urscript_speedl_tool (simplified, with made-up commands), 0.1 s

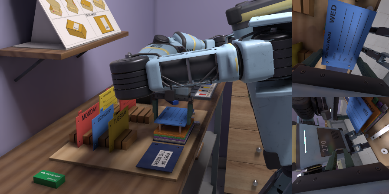R 157 306 1281, 47 32 -82, -27 94 21, 22. L 87 426 1076, 0 100 0, 95 0 -32, 104. Base. Camera 1357, 0 31 95, 100 0 0

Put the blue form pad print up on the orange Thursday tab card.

right: speedl(in_tool([0.007, -0.005, 0.008, -0.23, -0.09, -0.09]), a=5)
right: rq_move(111)
left: speedl(in_tool([0.001, 0.000, 0.082, 0.00, 0.00, 0.00]), a=5)
left: rq_move(38)
set_base([0.000, 0.000, 0.00])
